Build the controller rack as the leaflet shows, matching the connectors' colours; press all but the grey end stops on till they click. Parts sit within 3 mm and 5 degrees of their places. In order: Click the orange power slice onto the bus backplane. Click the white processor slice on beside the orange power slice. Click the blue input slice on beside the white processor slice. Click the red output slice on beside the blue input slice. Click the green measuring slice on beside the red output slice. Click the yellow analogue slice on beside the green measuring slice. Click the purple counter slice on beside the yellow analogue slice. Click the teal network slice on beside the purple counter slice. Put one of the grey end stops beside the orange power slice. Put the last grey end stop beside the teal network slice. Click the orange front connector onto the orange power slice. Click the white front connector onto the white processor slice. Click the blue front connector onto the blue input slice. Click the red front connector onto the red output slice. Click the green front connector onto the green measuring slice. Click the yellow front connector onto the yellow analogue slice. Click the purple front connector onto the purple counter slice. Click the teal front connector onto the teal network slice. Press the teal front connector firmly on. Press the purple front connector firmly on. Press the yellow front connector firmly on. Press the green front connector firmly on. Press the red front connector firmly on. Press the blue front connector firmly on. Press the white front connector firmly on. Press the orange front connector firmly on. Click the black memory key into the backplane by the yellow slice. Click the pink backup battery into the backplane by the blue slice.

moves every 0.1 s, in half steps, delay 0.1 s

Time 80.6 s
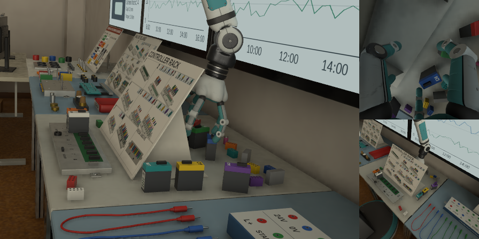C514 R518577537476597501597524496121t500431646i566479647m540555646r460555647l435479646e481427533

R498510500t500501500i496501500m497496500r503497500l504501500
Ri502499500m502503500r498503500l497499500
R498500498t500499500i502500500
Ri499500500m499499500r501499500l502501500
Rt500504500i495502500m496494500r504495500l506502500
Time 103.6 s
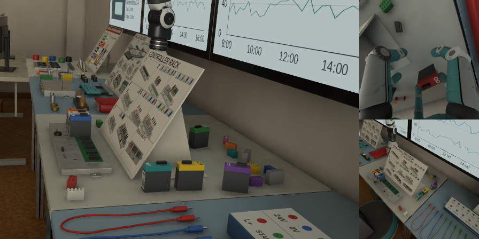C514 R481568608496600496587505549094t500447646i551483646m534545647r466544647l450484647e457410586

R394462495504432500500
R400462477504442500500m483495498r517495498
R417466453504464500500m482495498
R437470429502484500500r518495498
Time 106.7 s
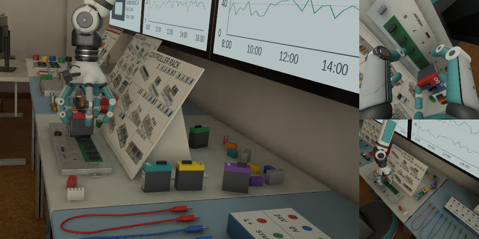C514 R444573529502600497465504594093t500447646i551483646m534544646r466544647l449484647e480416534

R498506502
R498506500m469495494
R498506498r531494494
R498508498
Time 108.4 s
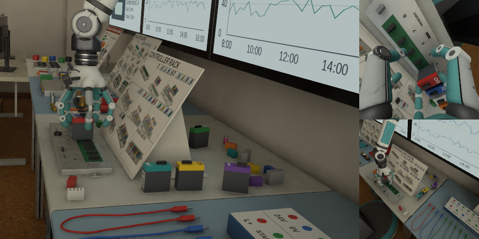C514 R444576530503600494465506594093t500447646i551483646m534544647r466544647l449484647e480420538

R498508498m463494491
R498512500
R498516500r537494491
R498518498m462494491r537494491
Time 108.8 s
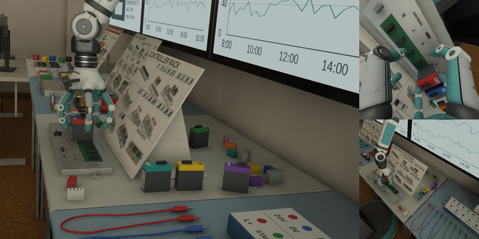C514 R443578530503600495465506594092t500447646i551483646m534543646r467543646l449484647e480421537

R500520498
Rr539496491
R500514498m462496492
R500504498m462497492
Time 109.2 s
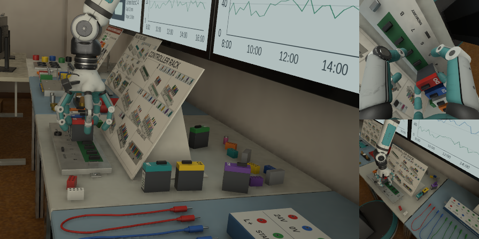C514 R443579530502600497465504594090t500447646i551483646m533541645r466541645l449484647e481422535

R500494498r540497492
R500490498m461497492r541498491
R500488500r541497491
R498490500
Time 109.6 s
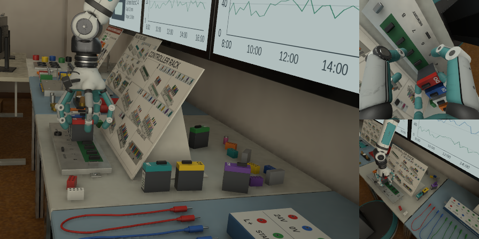C514 R444577530503600495465506594092t500447646i551483646m533543647r466543647l449484647e481421536

Rm460496490
Rr540496489
hold
Rm460495489
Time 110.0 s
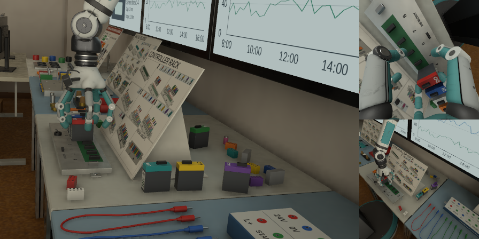C514 R444577530503600493465507593092t500447646i551483646m533543648r466543648l449484647e480420539

hold
R498494498t500498500i502500500m461497489r539497489l498499500
R500496496t500497500i503499500r539498489l497499500
R500500494t500498500i502499500r539497488l498499500
R502498492t500496500i504499500m463499490r537500489l496499500
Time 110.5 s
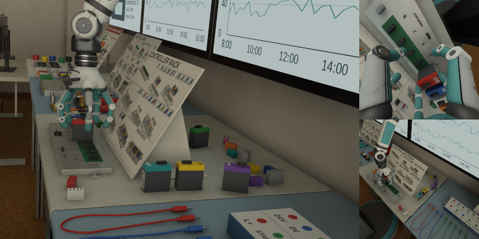C514 R444577529503600493465507594095t500445646i553483646m533544647r466544647l448483647e480421538

R502498490t500499500i501500500m463498489r538498489l498500500
R502498490t500496500i504499500m465500490r536500490l495499500
R502496490t500498500i502499500m465497490r537497490l498499500
R502496490t500495500i505498500m467498492r535498492l495498500
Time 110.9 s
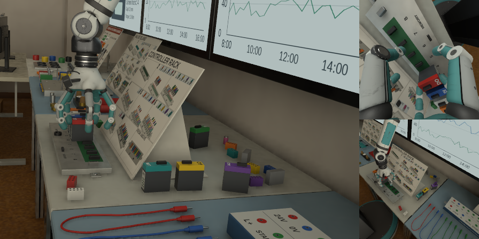C514 R444577528503600494465507594103t500442646i555482646m533550646r466550646l444482647e481421535

R502496492t500498500i502499500m467495492r535495492l499499500
R502496492t500496500i504499500m468496493r533496493l496499500
R502496490t500498500i502499500m467494493r534494493l498499500
R502496488t500495500i505498500m469496495r532496494l495498500
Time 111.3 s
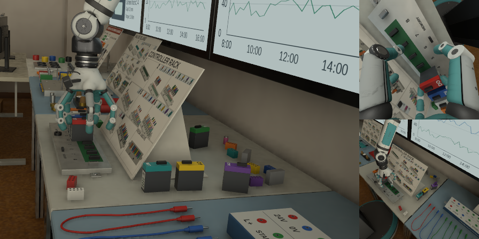C514 R445577527503600494465507594111t500438647i559481646m533555646r466555646l441481647e481420533

R502496490t500499500i502499500m468493494r533493494l498499500
R502496490t500496500i504499500m473493496r532494495l496499500
R502496490t500494500i506498500m475494498r529496496l494498500
R502496490t500493500i507498500m477494499r528496497l493498500
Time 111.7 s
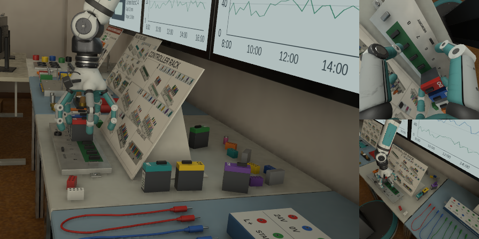C514 R445577526503600494465507594120t500434647i562480646m533560646r466560646l438480647e481420530

Rm478493499r526494498
Rm478491499r525493498
R498496496m479490499r524491498
Rm481489499r522490498
Rm482488500r521490499
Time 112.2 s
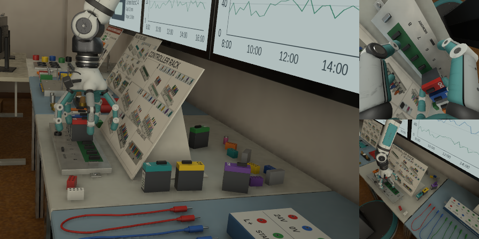C514 R445577525503600494466507594127t500429647i568478646m534563646r466563646l432478647e481420529

Rm483488500r520489499
Rm484487500r519489499
Rm485487500r518488499
Rm486487500r517488499
Rm487487500r516488499
Rm488487500r515488499
Rm490487500r514487500
Rm491487501r513487500
Rm492487501r512487500
Rm493489500r511487500
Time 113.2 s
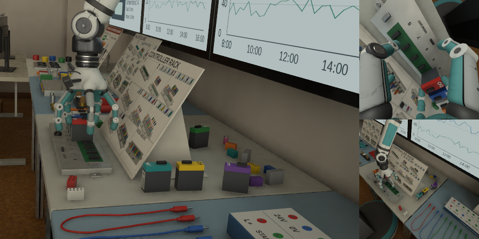C514 R445577525503600494466507594123t500428647i568478646m535558647r465561647l432478647e481420529

Rm493492500r510488500
R500498496500500500500m494493500r508488500
Rm496494500r507489500
Rm497495500r506489500
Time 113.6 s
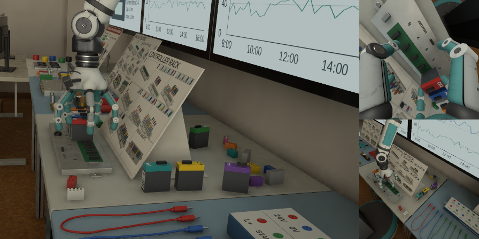C514 R445577525503600494466507594120t500428647i568478646m535555647r465557647l432478647e481420529

Rm499496500r504491500
Rt500498500i502499500m502499500r501494501l498499500
Rm503500500r499497501
Rt500498500m504502500r497499501
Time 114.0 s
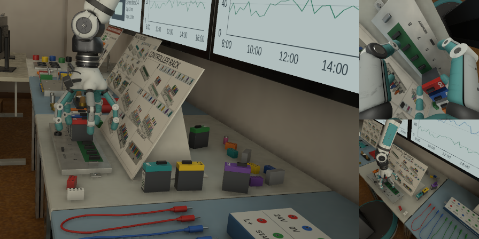C514 R446577525503600494466507594117t500428647i569477647m537553647r464552647l431477647e481419529

Ri501500500m505505500r496502501
Rm505506499r495506499
Rr495507499
Rr496506498
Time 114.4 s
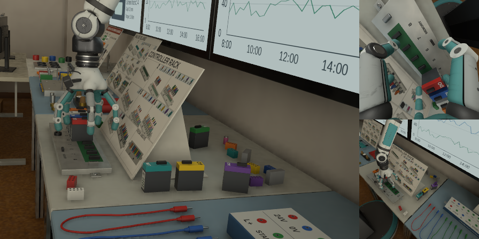C514 R446577525503600494466507594126t500426647i570477647m542558647r460554648l430477647e481419529

Rr497504499
hold
hold
Rr500501500
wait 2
R498482498
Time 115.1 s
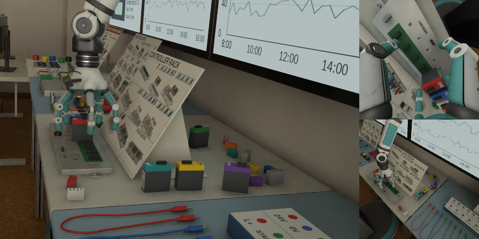C514 R446577525503600494466507594131t500426647i570477647m543560646r457560647l430477647e481419529

R498464502500502500500t500502500i498501500m499498500r501498500
R496458518502510500500i497501500m498497500r502498500l501501500
R494462536504520500500t500508501i488504501m493490501r507490501l510504501
R493466556504532500500t500502500i499500500m499499500r501499500l502501500
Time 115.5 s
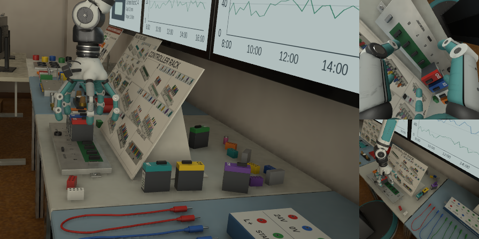C514 R445570527502600495471506596127t500428647i568478647m542558646r458558646l431477647e480413531

R491472572506540500500t500503500i494502500m497495500r504495500l505501500
R489476582508544500500t500497499i504498499m503504499r497503499l497499499
R489478584508546500500m502503500r498503500
R489480588506550500500t500498500
